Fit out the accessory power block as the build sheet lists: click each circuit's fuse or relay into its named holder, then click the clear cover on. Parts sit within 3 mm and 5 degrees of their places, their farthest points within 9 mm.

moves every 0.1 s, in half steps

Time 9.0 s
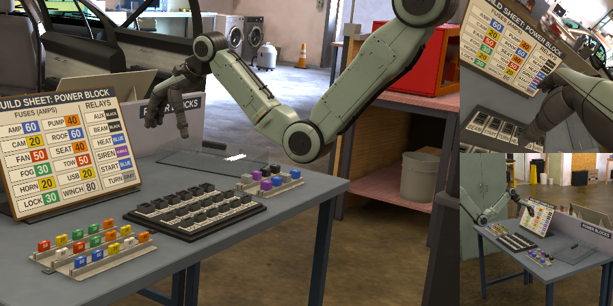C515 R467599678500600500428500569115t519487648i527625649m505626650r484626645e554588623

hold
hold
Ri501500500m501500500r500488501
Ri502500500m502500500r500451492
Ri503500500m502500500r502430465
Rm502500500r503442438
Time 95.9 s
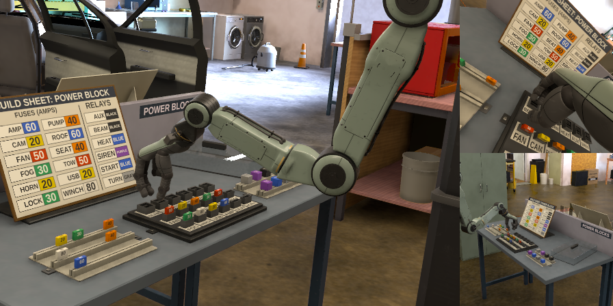C515 R461634643500600500421500561024t519534648i531577650m508578649r487548579e569601605

R427500433500498500500
R427500431
R429504431
R430510434497498501500
R445518448
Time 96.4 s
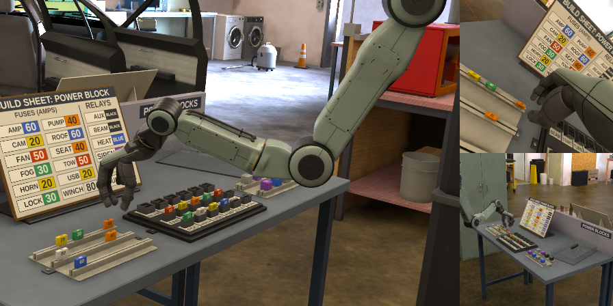C515 R443635626501600500420501560024t519534648i531577650m508578649r487548579e553595602

R468530471
R489530490
R499516497
hold
hold
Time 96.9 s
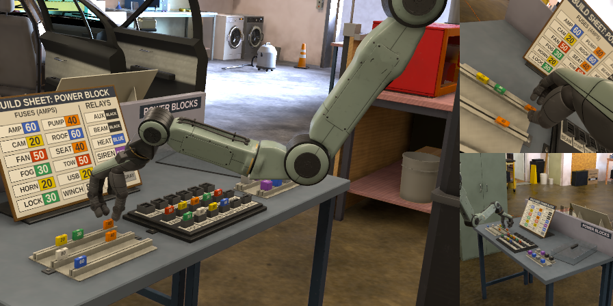C515 R439641622500600499420501560024t519534648i531577650m508578649r487548579e550594601

hold
R499512502t500502500i500498500m500498500
R501524504500502500500t500504500i500496500m500496500
R501522503i500496500
R500512500t500503500i500495500m500496500
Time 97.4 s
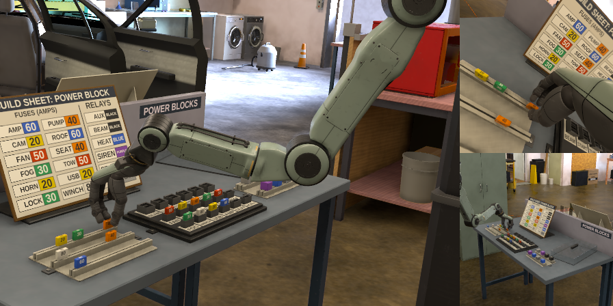C515 R439644622500600499420501561018t519538648i531574650m508574649r487548579e551594601

R500506500t500503500i500495500m500496500
Rt500503500i500495500
Rt500503500i500495500m500496500
Rt500503500i500495500m500496500
Rt500503500i500495500m500496500
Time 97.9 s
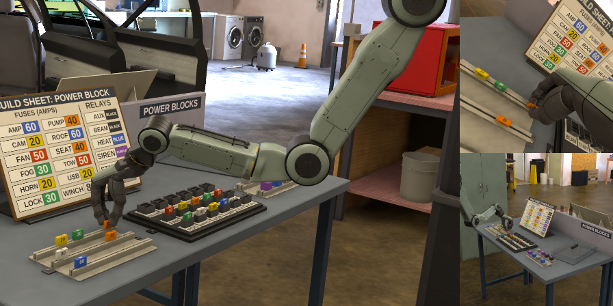C515 R439645622500600499420501561007t519541648i531567650m508568650r487548579e551594601

R500494500t500499500i500500499m500496500
R500472500t501510497i499495498m500496498r500500499
R504446501t503523491i497489495m499492495r500500496
R524432515t504532486i496484494m499488493
R548438532t504530487r500500496
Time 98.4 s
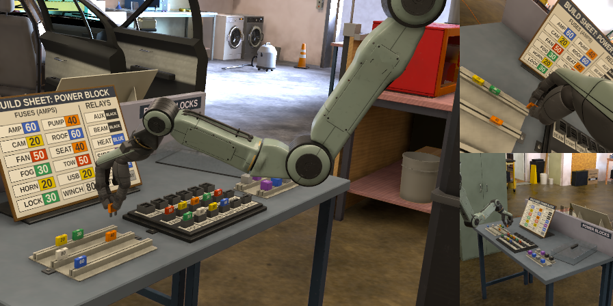C515 R441635624500600500420500561003t520544647i530566650m508567649r487548576e552595601

R570464547500500500500t504528488i497483493r500500497
R585488559r500500497
R592500563r500501497
R592502562501498498500
R591504561i496484493m499487493r500501497
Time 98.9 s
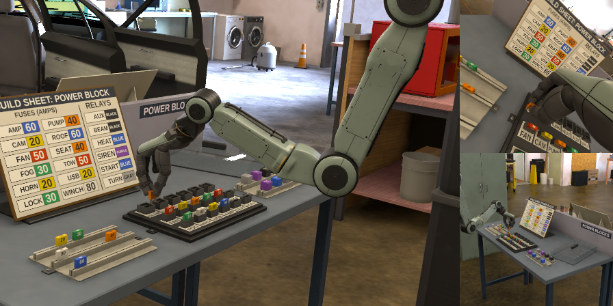C515 R463630639499600500420500560003t520545647i531565650m508567649r487549571e569601604

R591502561
R591500561r500501497
R590500563
R590502563
R591502561t503528488r500501499
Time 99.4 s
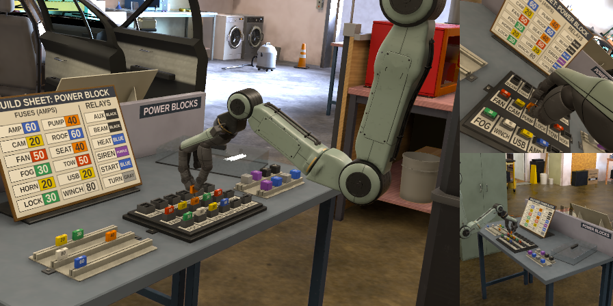C515 R491630658499600500420500560003t520545647i530566650m508567649r487551568e585604603

R591500561501498498500
R589500560
R589502560
R584508556
R556522540
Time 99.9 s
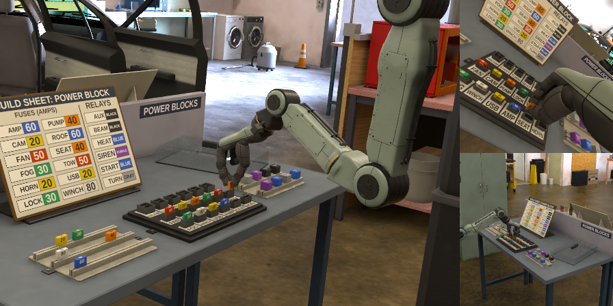C515 R514631674499600500419500559003t519545647i530566650m508567649r487551567e594605599

R527534520
R508524507
R499508502
hold
hold
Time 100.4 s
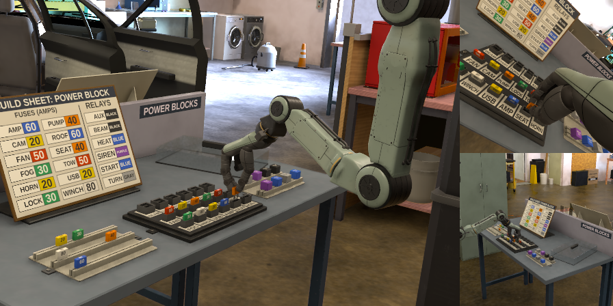C515 R516636676500600500419500559003t519545647i530566650m508567649r487551567e595605598

R500508500500502500500
R500516500500504500500
R499522497
R498526499
R500530500
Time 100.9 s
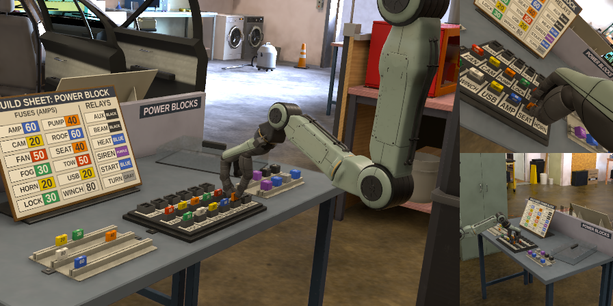C515 R516641676500600500420500560002t519545647i530566650m508566649r487551567e595605597

R503534499
R501536496
R498528499
R499514497
R501500498
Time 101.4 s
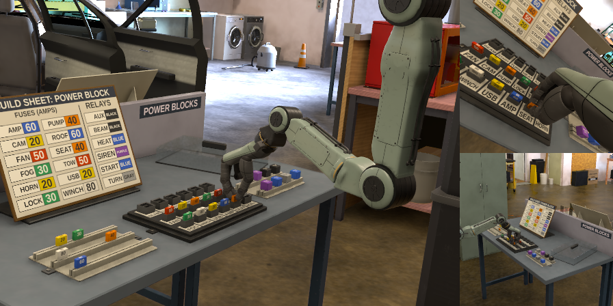C515 R516642676500600500420500561002t519544647i530565650m508566648r487551567e596605597

R498496499498500499500
hold
R501498498
hold
Rt503522491i498488495m499491495
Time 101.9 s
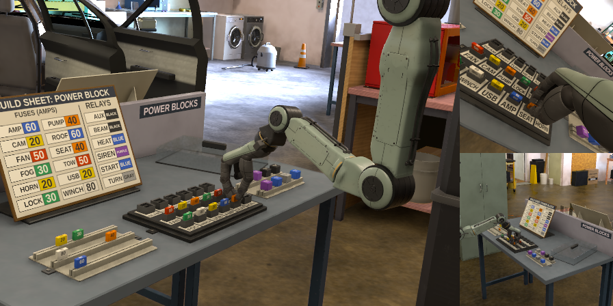C515 R516642676500600500421500561003t519544647i530565650m508566648r487551567e596605597

Rt501508498i499496499m500497499
Rt500499500i500501500m500501500
hold
Ri500501500
Rt500500499m500501500
Rt500498500i500503500m500503500
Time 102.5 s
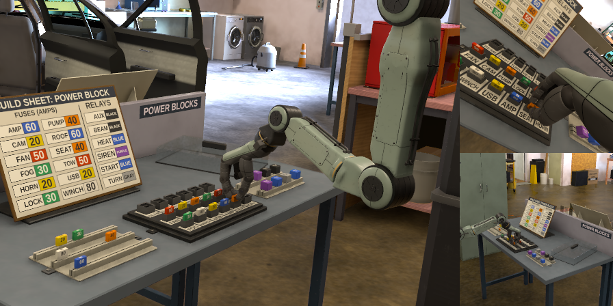C515 R516642676500600500420500561007t519541648i530568650m508568649r487551567e596605597

Rt500493500i500510500m500508500r500499504
Rt501492501m500508501r500499506
Rt501495501m500506501r500499506
Rr500499507
Rr500499506
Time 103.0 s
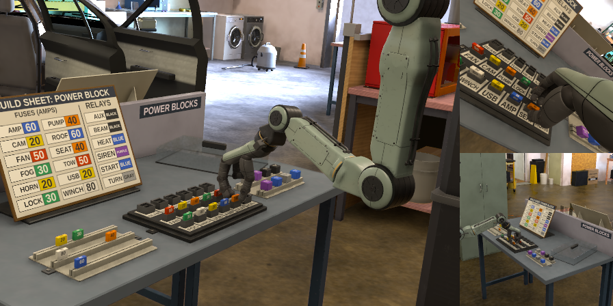C515 R516642676500600500420500561024t520534649i530577650m508577650r487549576e596605597

R498496499r500499505
R496472494
R488452485
R467460456
R445482429
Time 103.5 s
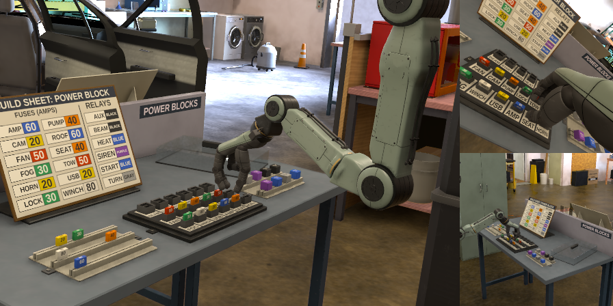C515 R511634669500600500421500561024t520534649i530577650m508577650r487549580e595605597

R435496415
R434498412
R434500412
R434502414
R434502414
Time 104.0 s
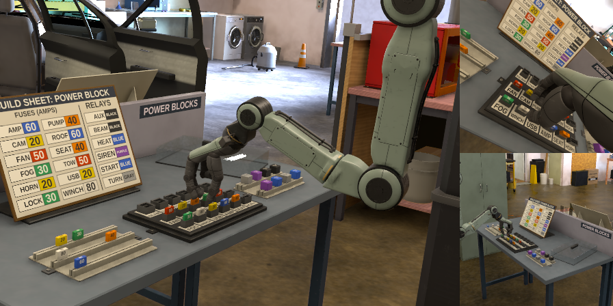C515 R494634647500600500421500561024t520534649i530577650m508577650r487549580e594605597

R432500413499498502500
R432500411
R434500412498498499500
R434502414
R434502414
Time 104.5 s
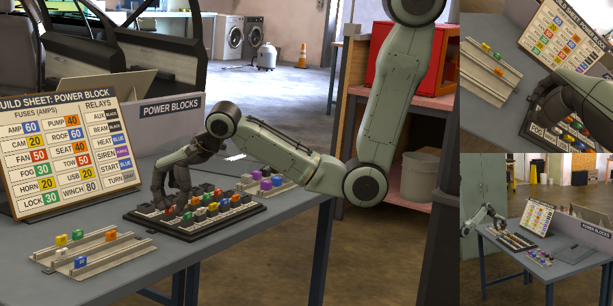C515 R474634620501600500420500560024t520534649i530577650m508577650r487549580e583604598

R434500414
R434500414
R435500415499498502500
R434500412
R434500414
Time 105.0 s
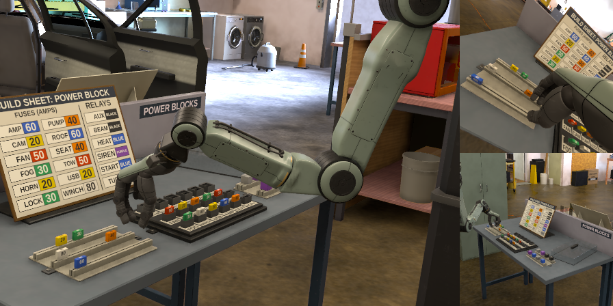C515 R457634598500600500420500559024t520534649i530577650m508577650r487549580e567601593

R434500414
R434500412
R435500415
R437504417
R440510420497498501500
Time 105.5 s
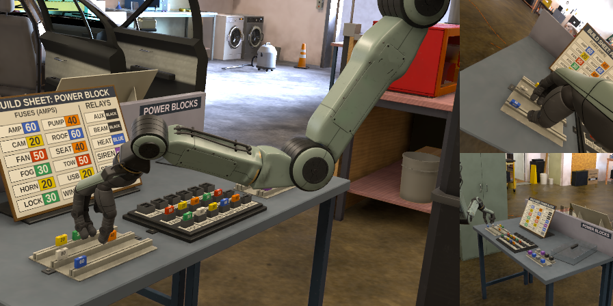C515 R438635571500600500419500559024t520534649i530577650m508577650r487549580e548592583

R459524444
R481534476
R496526494
hold
hold
